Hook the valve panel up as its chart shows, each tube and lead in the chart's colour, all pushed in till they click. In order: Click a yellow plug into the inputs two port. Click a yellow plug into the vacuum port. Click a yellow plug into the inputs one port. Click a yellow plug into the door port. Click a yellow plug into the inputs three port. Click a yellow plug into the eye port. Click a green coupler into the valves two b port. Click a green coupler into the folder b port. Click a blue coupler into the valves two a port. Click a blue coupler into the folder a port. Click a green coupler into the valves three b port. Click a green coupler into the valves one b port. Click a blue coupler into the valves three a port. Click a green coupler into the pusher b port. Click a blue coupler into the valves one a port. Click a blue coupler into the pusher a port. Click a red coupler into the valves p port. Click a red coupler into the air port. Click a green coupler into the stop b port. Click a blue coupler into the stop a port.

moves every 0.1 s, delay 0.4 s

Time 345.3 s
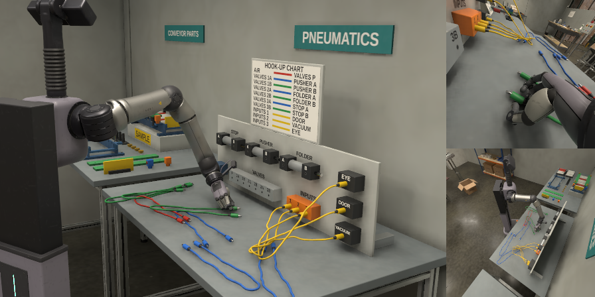C513 R511660684552585496493500400017t514519590i514560592m505537563r492534555e455562689

Rt500505500i500495500
Ri500495500
Ri500495500
Ri501495500
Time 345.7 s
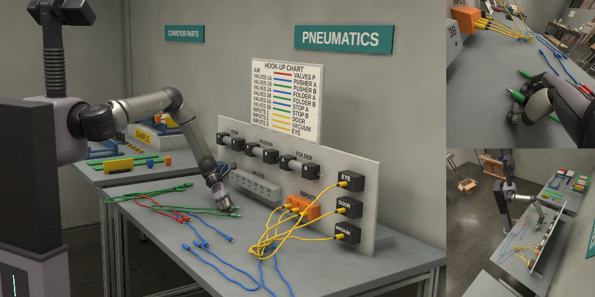C513 R511661684552585496493500400016t514519590i514559592m506537562r492534555e455562689

Rt501502500i501495500
Rt501503500i501495500
Rt500503500i500499500
Rt500499500i500499499
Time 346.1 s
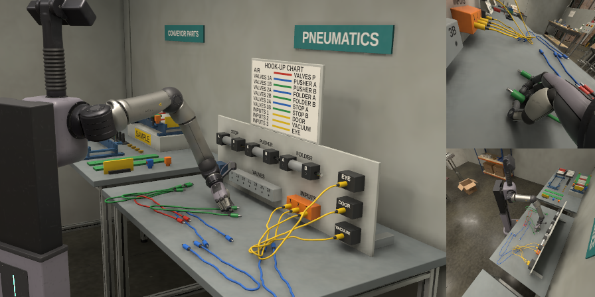C513 R511661684552585496493500400008t514524590i515553592m506537562r492534555e455562689

Rt501508496i502491494m500500499r500500499
Rt502517490i504483488m500500497r500500497
Rt503523486i504479484
Ri504481486m500500497r500500498
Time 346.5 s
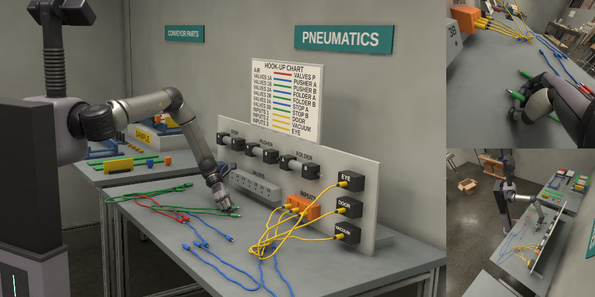C513 R511661684552585496493500400005t515526591i515550592m506537562r492534555e455562689

Rt503521488i504481488m500500497r500500498
Rt502517491i503485491r500500498
Rt501512494i502488494m500500497r500500498
Rt501510495i502490494r500500498
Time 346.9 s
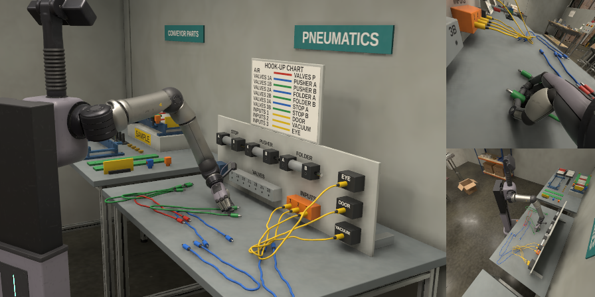C513 R511661684552585496493500400002t515528589i516547590m506537559r492534552e455562689

Rm500500498r500501498
Rt502510495m500500498r500501498
hold
hold
